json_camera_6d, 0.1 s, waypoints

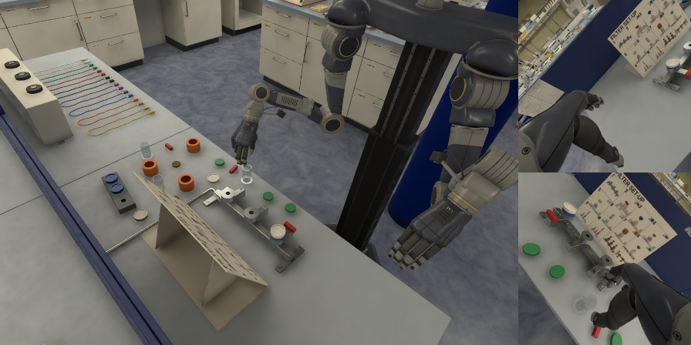R -44 -59 1185, -5 73 68, -43 60 -67, 56, tips 15 11 124, 24 82 126, 6 82 125, -10 40 66, -22 40 59. L 354 168 727, -4 73 68, 88 -30 38, 96, tips 15 12 123, 21 -106 124, 4 -106 125, -13 -107 122, -28 -104 102. Base. Camera 895, 4 -73 -68
{"right": {"position": [-0.044, -0.059, 1.185], "rotation": [0.902, 0.324, -0.287, -0.430, 0.602, -0.673], "gripper": 0.056, "thumb": [0.015, 0.011, 0.124], "index": [0.024, 0.082, 0.126], "middle": [0.006, 0.082, 0.125], "ring": [-0.010, 0.040, 0.066], "little": [-0.022, 0.040, 0.059]}, "left": {"position": [0.354, 0.168, 0.727], "rotation": [-0.480, -0.615, 0.625, 0.876, -0.301, 0.376], "gripper": 0.096, "thumb": [0.015, 0.012, 0.123], "index": [0.021, -0.106, 0.124], "middle": [0.004, -0.106, 0.125], "ring": [-0.013, -0.107, 0.122], "little": [-0.028, -0.104, 0.102]}, "base": [0.000, 0.000, 0.000]}

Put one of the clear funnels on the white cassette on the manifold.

{"right": {"position": [-0.046, -0.033, 1.210], "rotation": [0.900, 0.329, -0.288, -0.434, 0.602, -0.670], "gripper": 0.056, "thumb": [0.015, 0.012, 0.124], "index": [0.024, 0.083, 0.126], "middle": [0.006, 0.082, 0.125], "ring": [-0.010, 0.040, 0.066], "little": [-0.021, 0.040, 0.059]}, "left": {"position": [0.354, 0.168, 0.727], "rotation": [-0.480, -0.615, 0.626, 0.876, -0.301, 0.376], "gripper": 0.096, "thumb": [0.015, 0.012, 0.123], "index": [0.021, -0.106, 0.124], "middle": [0.004, -0.106, 0.125], "ring": [-0.013, -0.107, 0.122], "little": [-0.028, -0.104, 0.102]}, "base": [-0.001, 0.001, 0.000]}
